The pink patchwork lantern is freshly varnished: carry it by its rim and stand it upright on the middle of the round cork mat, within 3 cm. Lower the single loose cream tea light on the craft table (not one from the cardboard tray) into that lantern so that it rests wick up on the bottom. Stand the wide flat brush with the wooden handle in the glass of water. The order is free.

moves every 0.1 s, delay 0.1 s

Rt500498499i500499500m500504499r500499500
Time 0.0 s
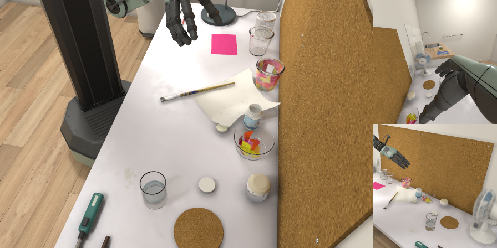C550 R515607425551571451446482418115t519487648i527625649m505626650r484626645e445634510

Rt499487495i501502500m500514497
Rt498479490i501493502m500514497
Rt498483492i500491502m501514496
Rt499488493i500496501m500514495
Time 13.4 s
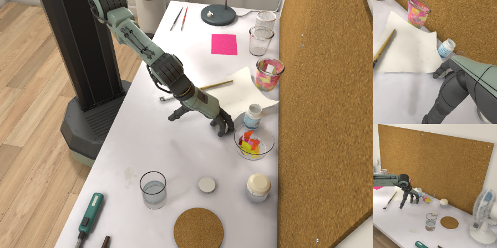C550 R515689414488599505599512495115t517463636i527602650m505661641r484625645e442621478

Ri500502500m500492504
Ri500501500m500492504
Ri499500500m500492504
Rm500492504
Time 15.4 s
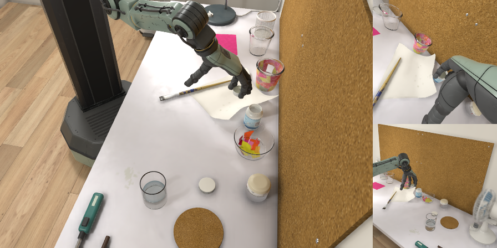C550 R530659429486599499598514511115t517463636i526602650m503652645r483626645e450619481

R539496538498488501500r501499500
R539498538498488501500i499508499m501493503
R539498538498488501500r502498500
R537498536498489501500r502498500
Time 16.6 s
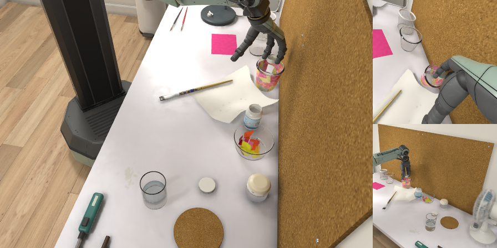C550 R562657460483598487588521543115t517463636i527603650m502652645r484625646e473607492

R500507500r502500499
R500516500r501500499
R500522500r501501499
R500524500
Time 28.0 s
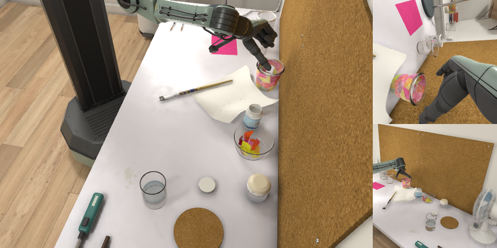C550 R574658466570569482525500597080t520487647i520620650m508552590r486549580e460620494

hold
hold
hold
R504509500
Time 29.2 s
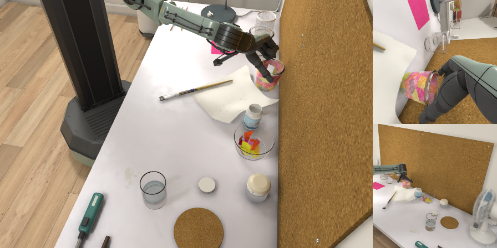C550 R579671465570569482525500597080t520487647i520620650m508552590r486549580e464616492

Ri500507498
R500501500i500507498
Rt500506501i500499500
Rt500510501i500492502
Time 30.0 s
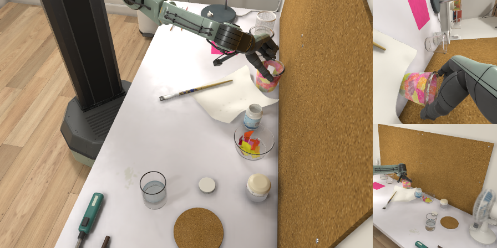C550 R578671465570569482525500597069t520497648i519618651m508552590r486549580e464616492

Rt501519502i501481503m500499496
Rt501523502i501480503r500500496
Rt500525502m500500496r500500497
Ri501486502m500500496r500500497
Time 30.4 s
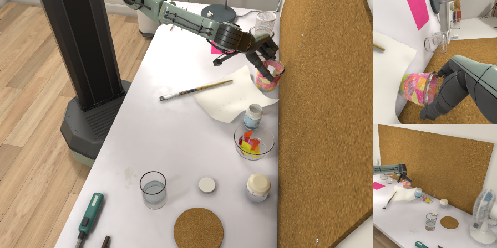C550 R578670466570569483525500597068t520495648i519612652m508552586r486549576e464616492

Rm500500496r500500497
Rm500500496r500501497
hold
R499501499m500500496r500501497
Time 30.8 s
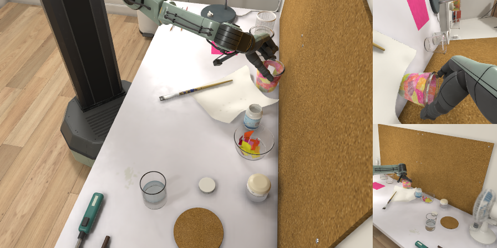C550 R578671466570569483525499597068t520496649i519612652m508552581r486549572e464616492

R495493499
R488482499m500501497r500501497
R482471496499502500500
R477468492500504500500t500513499i501492500m500502498r500501498
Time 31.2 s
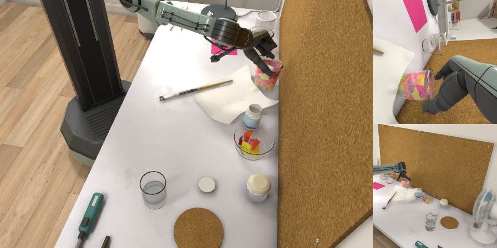C550 R575665465570570482525500597042t520515651i520598654m508553577r486551569e461618493

R477468483500507500500t500506499i500497499
R481476475500509500500t500502499i499496497m500499513r500497511
R491488483t499501499i498501497
Rt500496499i499505497
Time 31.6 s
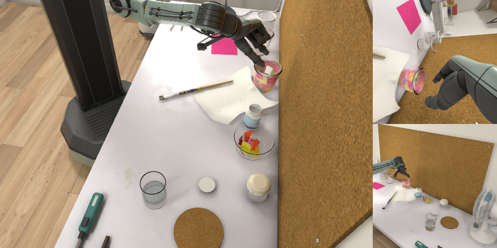C550 R566653457568569475535500594028t520523649i520589654m508552582r486549573e453624494

R501500500t500493500i500509498m500500503
Rt500490500i500509499m500500501
Rt500489500i500509499
Rt500491499i500508499
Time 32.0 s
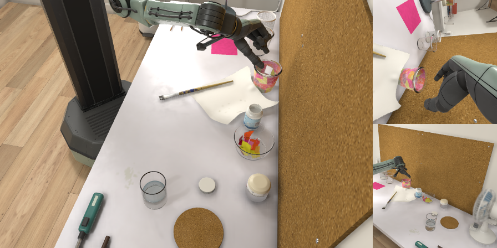C550 R566653456567569475535500594041t520515649i519598651m508552589r486548579e453624493

Rt500494500
Ri500502500
Rt500496500i500504500
Rt500493500i500507500
Rt500490500i500510500
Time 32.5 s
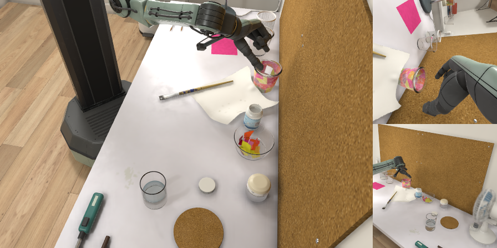C550 R566653456567569475535500594053t520507649i519605650m508552590r486548579e453624493

Rt500489500i500509500
Rt500489500
Rt500490499i500510499
hold
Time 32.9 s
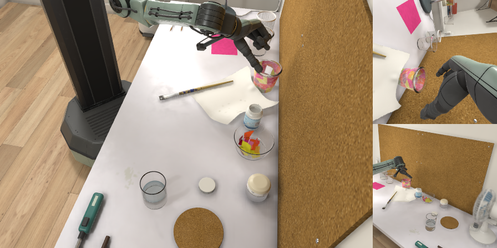C550 R566653456567569475535500594072t519494649i519617650m508552590r486548579e453624493

Rt500497499
hold
R501501503501501501500
R505504511501503503500
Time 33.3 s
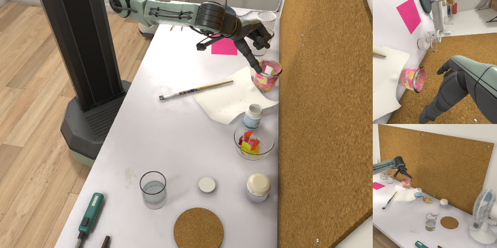C550 R566653456567569475535500594082t520488648i519625648m508552590r486548579e453624493

R510508518502505505500
R513511521502506506500
R514515519502505505500
R512520509501503503500
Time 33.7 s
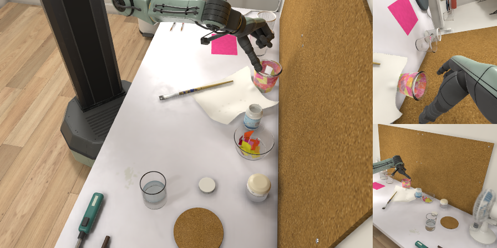C550 R569657463561575472541500591082t519487647i519625648m508552590r486548579e455624497

R509522501
R506521498501500500500
R503518498
R502514498
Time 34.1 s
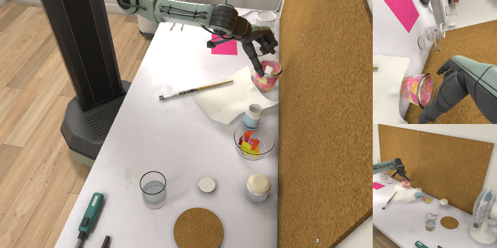C550 R574666465557577472544500590082t519487647i519625648m508552590r486548579e458623498

R501510499
R500505500
R500501500
hold
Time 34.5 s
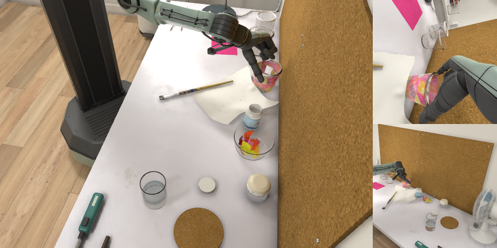C550 R574671465558577472544500590082t519487647i519625648m508552590r486548579e459622497

hold
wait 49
Rt500506501i500492502
Rt500510501i500489502
Rt500512501i500487501
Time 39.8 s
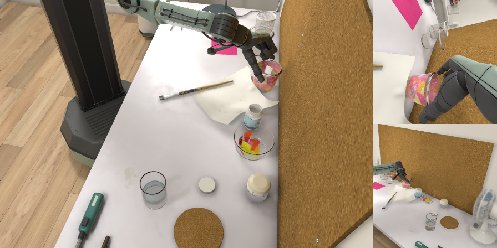C550 R574671465558577472544500590077t520490648i519621649m508552590r486548579e459622497

Rt500511500i500488500
Rt500511500i500501500
Rt500508501i500493501m500500499r500501499
Rt500515502i501484502m500500496r500501497
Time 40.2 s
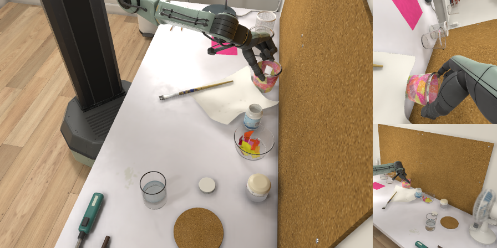C550 R574671465558577472544500590064t520501648i519615649m508552590r486548579e459622497

Rt500519501i502472501r501500496
Rt500521501i502475501m500500496r500500496
Rt500523500i501475500m500500496r500500497
Rm500500496r500500497
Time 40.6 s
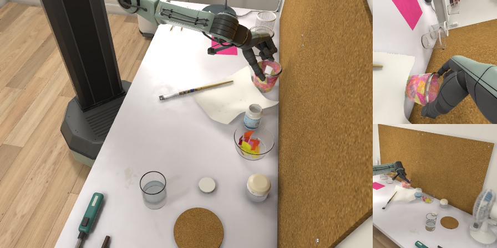C550 R574671465558577472544500590063t520500649i520612650m508552585r487549575e459622497

Rm500500496r500501497
hold
Ri502477501m500500496r500501497
hold
Rm500501497r500501497
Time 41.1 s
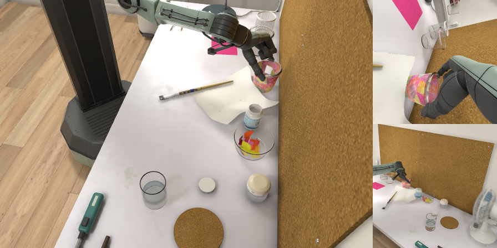C550 R574671465558577472544500590063t520500649i519611650m508552580r486550571e459622497

hold
hold
R499492500t501524501m500501499r500501499
R498485500
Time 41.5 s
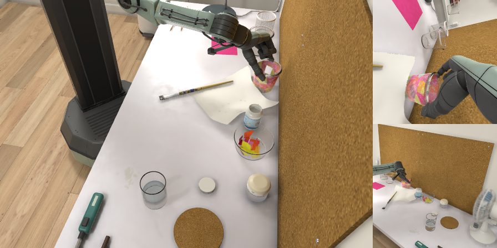C550 R574671465558577472544500590063t520500649i520611650m508553577r486551568e459622497

R497481500
R495481501
R494483502
R494486502
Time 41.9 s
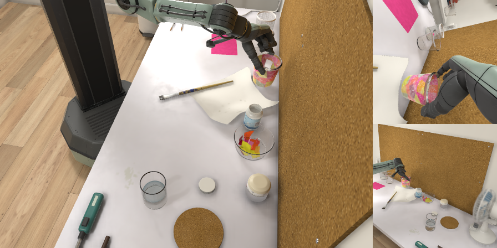C550 R573663465558577472544500590063t520500649i520611650m508554576r486551568e458623498

R496492501
hold
hold
hold
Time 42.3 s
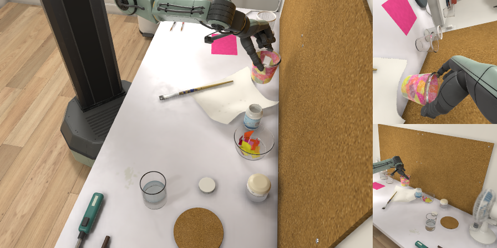C550 R571660465558577472544500590063t520500649i520611650m508554576r486551568e457624498

R496487499500501500500
R491474496500502500500
R485466487500504500500
R481465476500507500500
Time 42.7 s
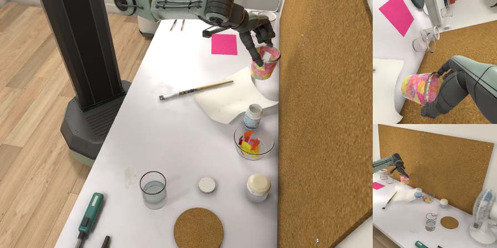C550 R569653464557577471546500589063t521500649i520612650m508554576r486551568e456624498

R480471464500511500500
R481479457500513500500
R481482454500513500500
R481482453500513500500
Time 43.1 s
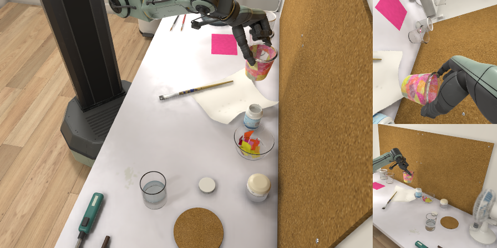C550 R560642447551577462560500580063t521500649i520611650m508554576r486551568e453624494

R481483453499514500500
R481483454499514500500
R481482454500514500500
R482482454500514500500
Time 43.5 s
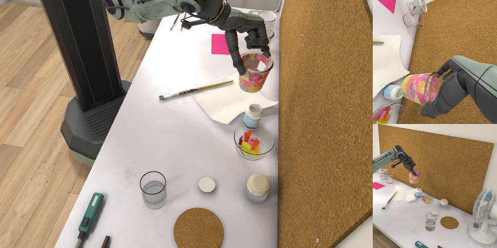C550 R551634425542577452575500566063t521500649i520611650m508554576r486551568e451622486

R482483454499514500500
R481482454499513500500
R481482454499513500500
R482482454500514500500
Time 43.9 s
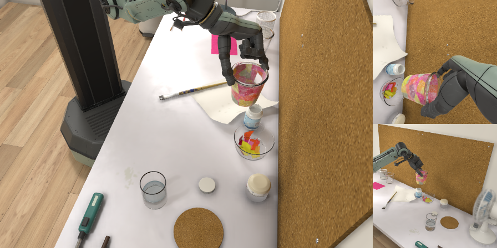C550 R543627404531577444587500549063t521500649i520611650m508554576r486551568e450617478

R482482454500514500500
R482482454499513500500
R481483454499513500500
R481483454499514500500
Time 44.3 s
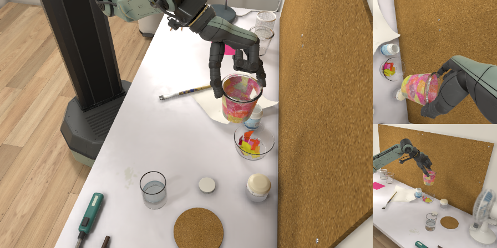C550 R534619382519577439596500529063t521500649i520612650m508554576r486551568e450609469

R482482455499514500500
R482482454499514500500
R483482454500513500500
R482482453500513500500
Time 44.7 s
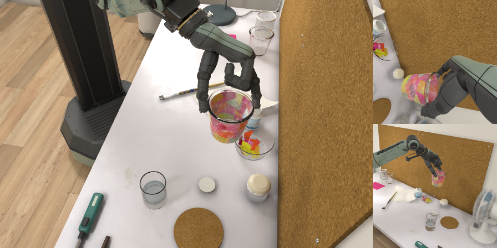C550 R526612361505577436600500508063t521500649i520611650m508554576r486551568e450599460

R482481453499514500500
R482482455499513500500
R486485463499511500500
R489487470499509500500
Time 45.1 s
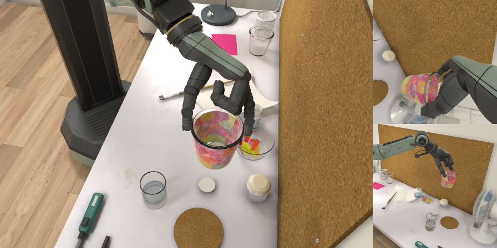C550 R517605340493577437599500488063t521500649i520611650m508554576r486551568e451582450

R491489473499508500500
R492490477499506500500
R494492483499504500500
R497495491499503500500
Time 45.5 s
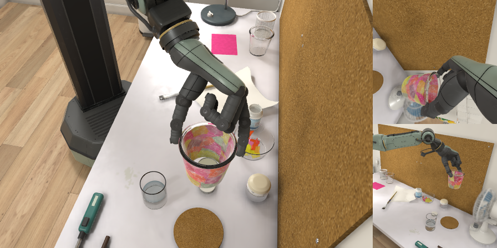C550 R513601329485577438597500477063t521500649i520611650m508554576r486551568e451565444

hold
hold
hold
hold
